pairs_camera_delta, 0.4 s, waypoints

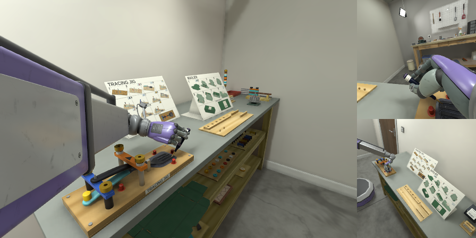R 20 60 648, 69 36 63, 69 -7 -72, 11, tips 14 32 122, 23 59 122, 6 56 123, -8 28 64, -17 31 56. Base. Camera 358, -1 -95 -32

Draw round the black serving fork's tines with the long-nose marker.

position x=+7 y=-3 z=+7 rotation rx=+0.3 ry=+0.0 rz=-0.1 grip=-10 thumb thumb_x=+0 thumb_y=+16 thumb_z=-6 index index_x=+0 index_y=-2 index_z=+0 middle middle_x=+0 middle_y=-11 middle_z=-7 ring ring_x=+0 ring_y=+0 ring_z=-1 little little_x=+1 little_y=+0 little_z=+1 | base forward=+0 left=+0 turn_left=+0.0
